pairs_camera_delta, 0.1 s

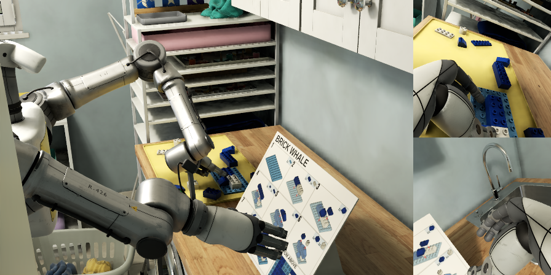R 113 184 1040, 55 29 78, 76 21 -61, 49, tips 13 18 134, 25 83 135, 7 84 136, -11 84 131. L 40 109 1775, 78 40 48, 45 18 -88, 27, tips 14 -20 134, 16 -80 135, 7 -47 80, -11 -43 71. Base. Camera 796, -4 -93 -36

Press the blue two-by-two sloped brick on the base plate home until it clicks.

R: position x=-2 y=-1 z=-1 rotation rx=+0.0 ry=+0.0 rz=-0.1 grip=-1 thumb thumb_x=+0 thumb_y=+0 thumb_z=+0 index index_x=+0 index_y=+0 index_z=+0 middle middle_x=+0 middle_y=+0 middle_z=-1 ring ring_x=+0 ring_y=+1 ring_z=+0 | L: position x=-17 y=-13 z=-6 rotation rx=+0.8 ry=-0.1 rz=+0.4 thumb thumb_x=+0 thumb_y=+0 thumb_z=+0 index index_x=+0 index_y=+0 index_z=+0 middle middle_x=+0 middle_y=+0 middle_z=+0 ring ring_x=+0 ring_y=+1 ring_z=+0 | base forward=+0 left=+0 turn_left=+0.0
